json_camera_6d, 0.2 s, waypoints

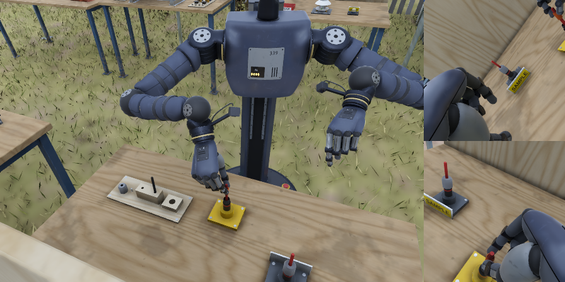R 37 125 759, 44 75 50, -22 63 -75, 2, tips 15 34 124, 16 57 125, 7 45 62, -10 42 56, -22 42 51. L 321 45 745, -1 95 31, 65 -23 72, 28, tips 15 -17 125, 15 -76 125, 6 -43 74, -10 -40 66, -21 -39 59. Base. Camera 705, -4 -77 -64
{"right": {"position": [0.037, 0.125, 0.759], "rotation": [0.872, -0.220, -0.437, -0.216, 0.629, -0.747], "gripper": 0.002, "thumb": [0.015, 0.034, 0.124], "index": [0.016, 0.057, 0.125], "middle": [0.007, 0.045, 0.062], "ring": [-0.010, 0.042, 0.056], "little": [-0.022, 0.042, 0.051]}, "left": {"position": [0.321, 0.045, 0.745], "rotation": [-0.758, -0.209, 0.619, 0.653, -0.234, 0.721], "gripper": 0.028, "thumb": [0.015, -0.017, 0.125], "index": [0.015, -0.076, 0.125], "middle": [0.006, -0.043, 0.074], "ring": [-0.010, -0.040, 0.066], "little": [-0.021, -0.039, 0.059]}, "base": [0.000, 0.000, 0.000]}

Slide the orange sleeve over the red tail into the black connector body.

{"right": {"position": [0.037, 0.139, 0.770], "rotation": [0.872, -0.219, -0.437, -0.216, 0.628, -0.748], "gripper": 0.000, "thumb": [0.016, 0.046, 0.121], "index": [0.018, 0.045, 0.122], "middle": [0.007, 0.045, 0.062], "ring": [-0.011, 0.041, 0.057], "little": [-0.021, 0.042, 0.051]}, "left": {"position": [0.321, 0.045, 0.745], "rotation": [-0.757, -0.208, 0.619, 0.653, -0.233, 0.721], "gripper": 0.028, "thumb": [0.015, -0.016, 0.124], "index": [0.015, -0.076, 0.125], "middle": [0.006, -0.044, 0.073], "ring": [-0.010, -0.040, 0.066], "little": [-0.021, -0.039, 0.059]}, "base": [0.000, 0.000, 0.000]}
